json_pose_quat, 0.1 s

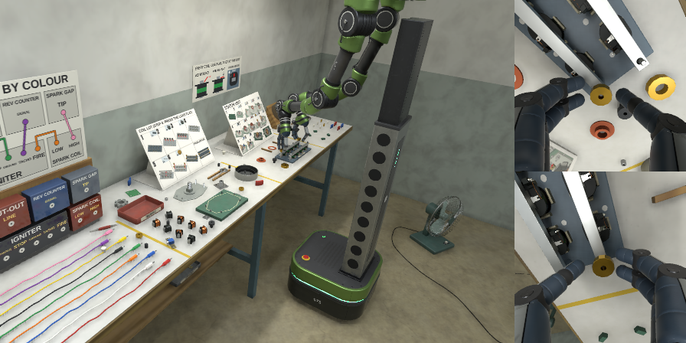R 427 -146 62, 0 0 -100, 98 -19 0, 35, tips 0 -27 145, 12 26 147, -12 26 146. L 422 81 63, 1 0 -100, -71 70 -1, 36, tips 0 27 145, 12 -26 146, -12 -26 146. Base. Camera -473 1907 914, 44 -78 -45, -84 -53 9
{"right": {"position": [0.427, -0.146, 0.062], "rotation": [0.001, -0.772, -0.636, 0.000], "gripper": 0.035, "thumb": [0.000, -0.027, 0.145], "index": [0.012, 0.026, 0.147], "middle": [-0.012, 0.026, 0.146]}, "left": {"position": [0.422, 0.081, 0.063], "rotation": [0.004, -0.385, 0.923, -0.002], "gripper": 0.036, "thumb": [0.000, 0.027, 0.145], "index": [0.012, -0.026, 0.146], "middle": [-0.012, -0.026, 0.146]}, "base": [0.000, 0.000, 0.000]}

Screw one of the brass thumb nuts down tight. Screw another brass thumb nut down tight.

{"right": {"position": [0.427, -0.147, 0.063], "rotation": [0.002, -0.769, -0.640, 0.000], "thumb": [0.000, -0.026, 0.145], "index": [0.012, 0.025, 0.147]}, "left": {"position": [0.421, 0.081, 0.063], "rotation": [0.002, -0.388, 0.922, -0.002], "thumb": [0.000, 0.028, 0.145], "index": [0.012, -0.025, 0.147], "middle": [-0.012, -0.025, 0.146]}}
